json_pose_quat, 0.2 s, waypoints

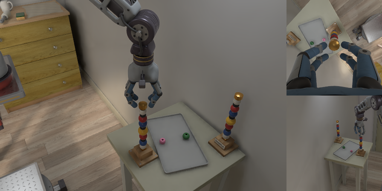R 614 -455 269, -1 1 -100, -83 55 1, 35, tips 18 -26 147, 18 26 147, -18 24 147, -18 -24 146. Camera 297 -957 761, 42 66 -62, 84 -54 0
{"arm": {"position": [0.614, -0.455, 0.269], "rotation": [0.000, 0.474, -0.881, -0.006], "gripper": 0.035, "thumb": [0.018, -0.026, 0.147], "index": [0.018, 0.026, 0.147], "middle": [-0.018, 0.024, 0.147], "ring": [-0.018, -0.024, 0.146]}}

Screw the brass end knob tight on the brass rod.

{"arm": {"position": [0.608, -0.453, 0.269], "rotation": [0.001, 0.611, -0.792, -0.005], "thumb": [0.018, -0.027, 0.146], "middle": [-0.018, 0.023, 0.146]}}
